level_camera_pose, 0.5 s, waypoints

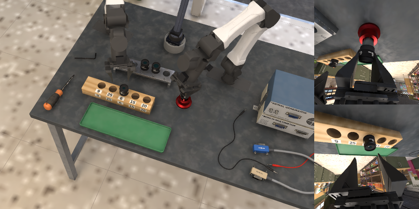R -66 1065 811, 9 83 -55, 99 0 17, 60. L 198 1106 783, -37 89 -25, 56 0 -83, 37. Camera 1181, 6 84 55, 100 -8 0
R483766453509583445599500517060 L550776446463589475556500417037

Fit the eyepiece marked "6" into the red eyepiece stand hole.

L551782447452581467556500417027
